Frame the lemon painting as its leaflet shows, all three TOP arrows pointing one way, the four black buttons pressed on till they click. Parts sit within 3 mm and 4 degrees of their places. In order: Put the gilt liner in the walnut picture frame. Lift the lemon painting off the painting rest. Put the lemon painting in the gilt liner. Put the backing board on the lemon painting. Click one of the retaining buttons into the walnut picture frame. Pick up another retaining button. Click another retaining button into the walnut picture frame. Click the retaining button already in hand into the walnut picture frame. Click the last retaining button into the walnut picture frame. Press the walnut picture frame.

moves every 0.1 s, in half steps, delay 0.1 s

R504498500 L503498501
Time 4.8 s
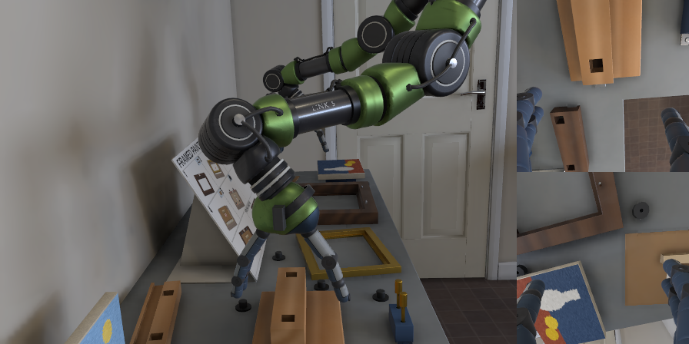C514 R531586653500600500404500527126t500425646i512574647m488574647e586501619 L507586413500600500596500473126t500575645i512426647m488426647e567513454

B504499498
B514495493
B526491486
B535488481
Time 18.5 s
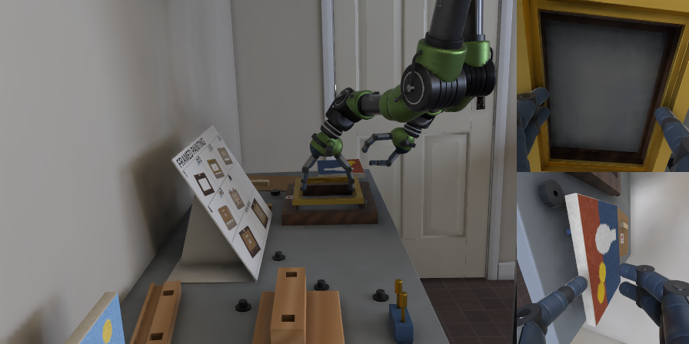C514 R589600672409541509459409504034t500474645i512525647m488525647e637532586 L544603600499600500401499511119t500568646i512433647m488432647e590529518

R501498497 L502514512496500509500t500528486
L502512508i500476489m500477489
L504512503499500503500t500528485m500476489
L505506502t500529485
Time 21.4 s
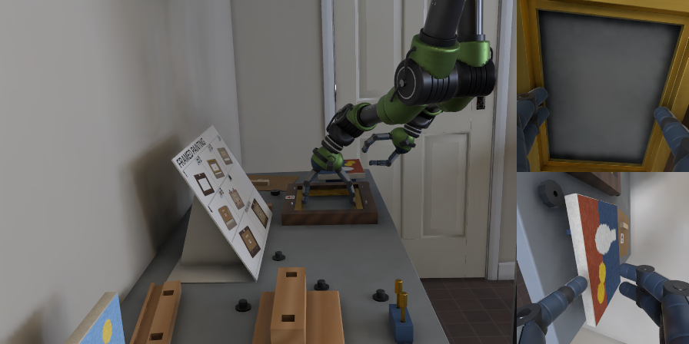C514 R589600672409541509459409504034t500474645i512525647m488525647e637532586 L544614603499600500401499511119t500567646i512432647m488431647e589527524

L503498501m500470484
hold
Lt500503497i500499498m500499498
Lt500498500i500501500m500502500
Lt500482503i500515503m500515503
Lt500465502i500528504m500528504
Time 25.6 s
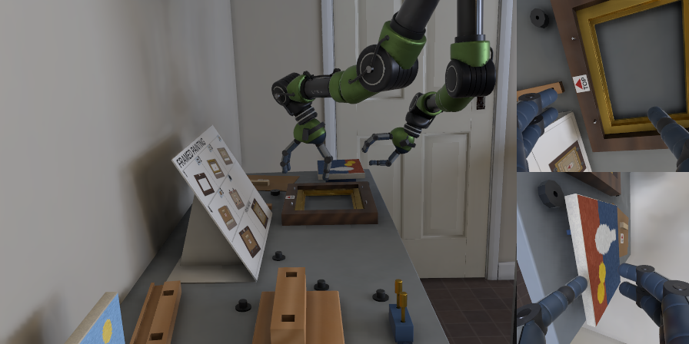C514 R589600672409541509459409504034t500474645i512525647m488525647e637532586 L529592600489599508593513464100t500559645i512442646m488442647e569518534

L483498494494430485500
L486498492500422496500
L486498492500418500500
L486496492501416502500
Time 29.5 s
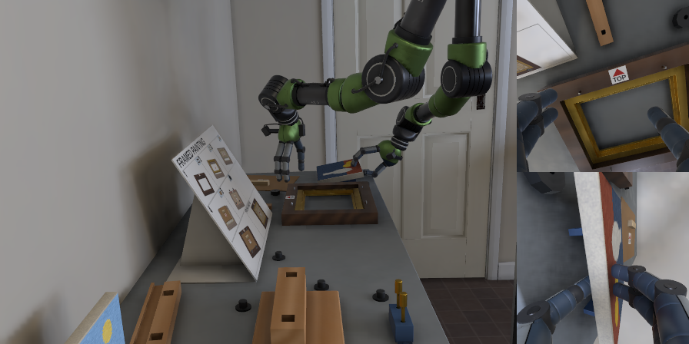C514 R579610673409541509459409504013t500486644i512516646m488516646e637533593 L519591598500600500549500587100t500559645i512442646m488442647e571524522

R503498498t500527485i500475489m500475489
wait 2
R503482498500500509500 L493478508508490493500
R503464498503500521500 L481456520517480486500
R505442497504500537500 L468432534528466476500
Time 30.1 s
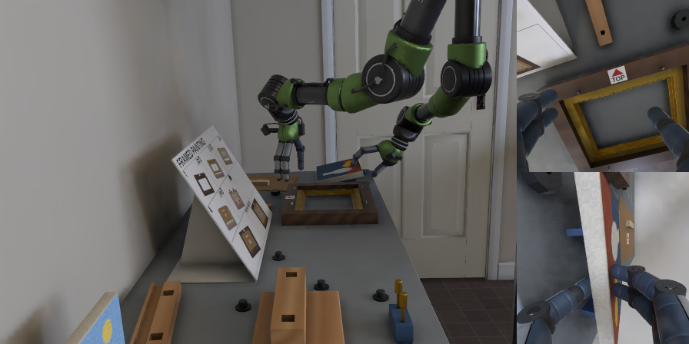C514 R579609673408538509462408504012t500486644i512516646m488516646e637533593 L519589599502600502547497588100t500559645i512442646m488442647e571524522

R505426497505500545500 L462418539534458470500
R503408494500502546500 L457406547539452467500
R493396492494504542500 L455398550542448465500
R480382488482506530500 L453398551544448464500
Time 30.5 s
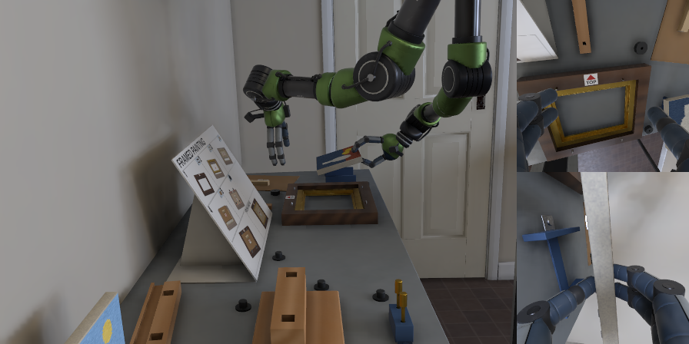C514 R579596673402515510485401503011t500487643i512515647m488515647e637533591 L512575608516596524521473594100t500559645i512442646m488442647e567522522

R468372483471508518500t500524487i500475488m500475488 L450398550543446462500
R454372475456510506500 L451398552543446462500
R444380469444512499500 L455400550542448465500
R437402464435512495500 L461410545540452469500
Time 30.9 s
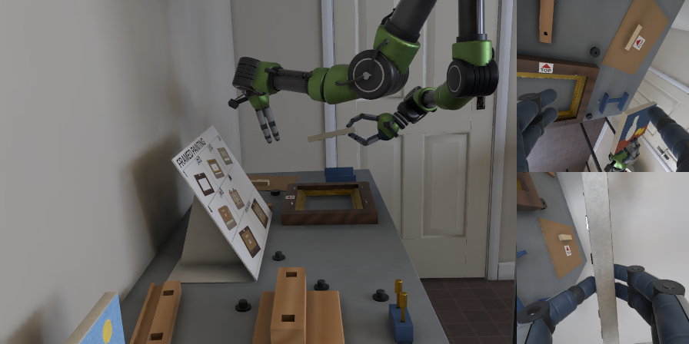C514 R573575671401508514495403523011t500487643i512516647m488516647e638532584 L504558618524582553483450585100t500559645i512442646m488442647e563521521

R431424463429514491500 L468422538536460473500
R427454463423514490500 L477442529527468478500
R424474462421514489500 L484460520517478486500
R421488461419514490500 L492478511510488492500
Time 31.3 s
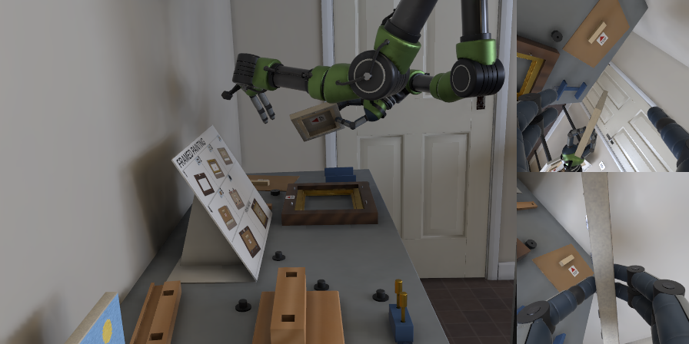C514 R560563665404521517494421561011t500487642i512516647m488516647e640532584 L498545625521566572457440567100t500559645i512442646m488442647e563521520

R421494461419516490500 L497488504
R421494461419516490500
R421492461421516489500t500523488i500475487m500475487
R421486461421514489500
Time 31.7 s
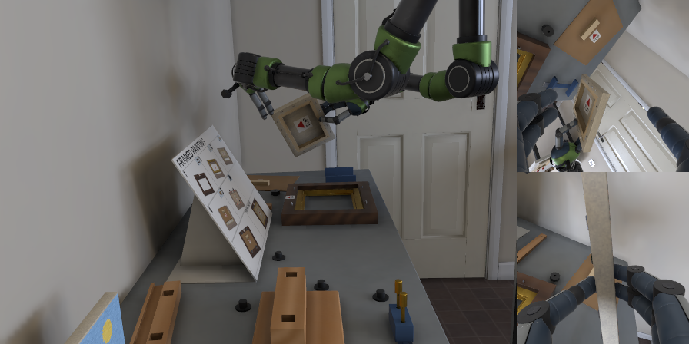C514 R547562658407535513497459591011t500487643i512516647m488516647e640533590 L497543626520563575453439564100t500559645i512442646m488442647e564522520

R422480463419514490500
R422470463419516490500
R422460463418516488500
R421450464419516490500
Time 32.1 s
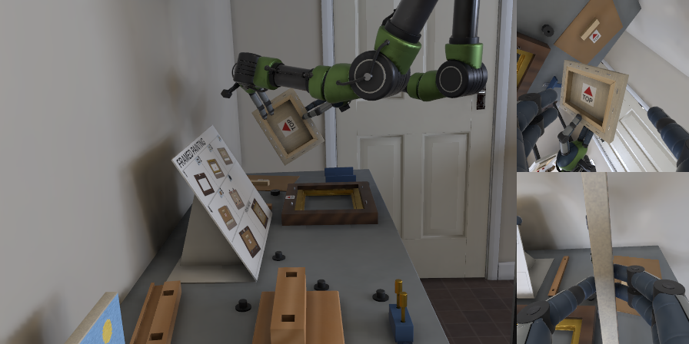C514 R533559652411545502505505600011t500487643i512516647m488515646e636533597 L497543626520563575453439564100t500559645i512442646m488442647e564522520

R422448463421516489500
R429450466426514491500
R440456469436512492500
R455464477451510495500
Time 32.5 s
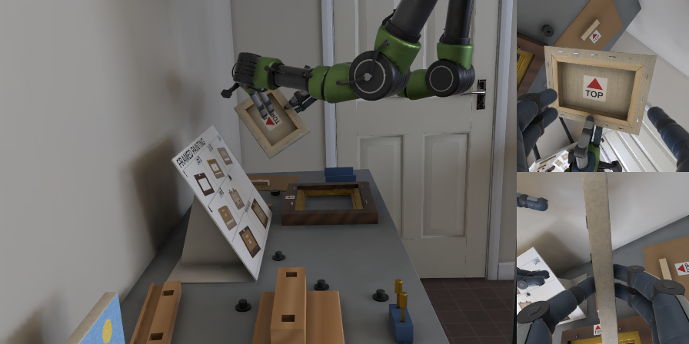C514 R520551645414549488515548587011t500487643i512515647m488515646e631533603 L497543626520563575453439564100t500559645i512442646m488442647e564522520

R470474482466508496500
R485484490481504499500
hold
hold
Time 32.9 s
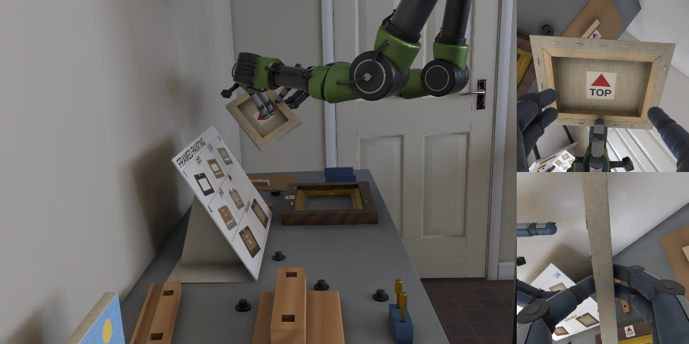C514 R515547643415549482520563575011t500487643i512515647m488515646e628532605 L497543626520563575453439564100t500559645i512442646m488442647e564522520

hold
L504508507500498500500
Rt500523489i500474487m500475487 L506516515
L509528525499496498500
L510532531
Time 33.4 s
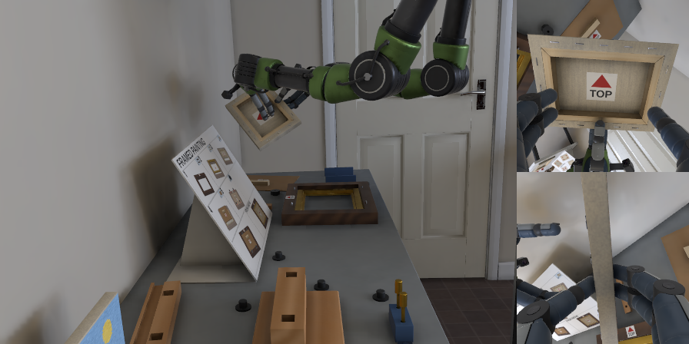C514 R515547643414548482520563575011t500487643i512515646m488515646e628532605 L498544627519563575453439564100t500559645i512442646m488442647e564522521

L511536533498496497500
L513534532
L510528526
L510522522500498500500
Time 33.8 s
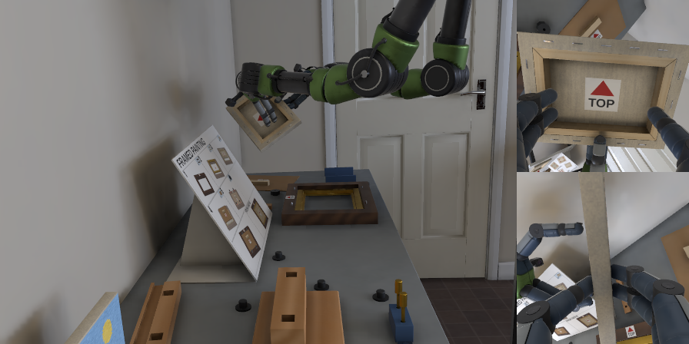C514 R515547643414548482520563575011t500486644i512515646m488514646e628532605 L499550633519564575450441563100t500559645i512442646m488442647e563520524

L507516517
L505514513
L505508509
L504504507
